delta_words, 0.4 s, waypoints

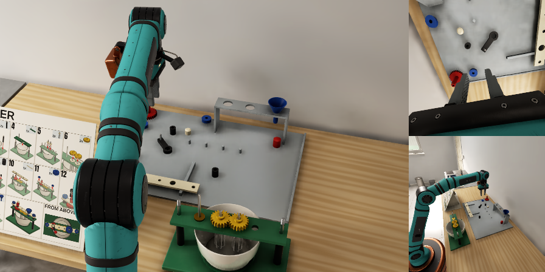R -144 801 1175, 0 100 0, -24 0 -97, 33. Base. Camera 1801, 0 62 78, 100 0 0

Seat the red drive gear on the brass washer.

R left 30 down 37 away 94 tipright 1 B500500500
